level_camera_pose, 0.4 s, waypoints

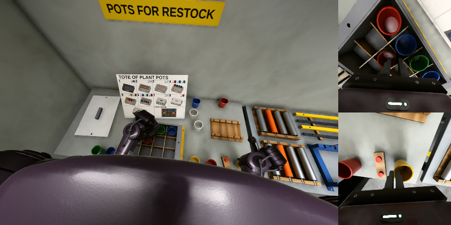R 381 674 80, 0 100 -1, 99 0 12, 5. L -111 675 235, -3 100 -2, 79 3 61, 19. Base. Camera 753, 0 86 50, 100 0 0
R595669270500600499599500512005 L472669309497600498579503561019 B500500500

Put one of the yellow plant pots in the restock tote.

R583654273500600499597500524000 L464661311500600500581500559019
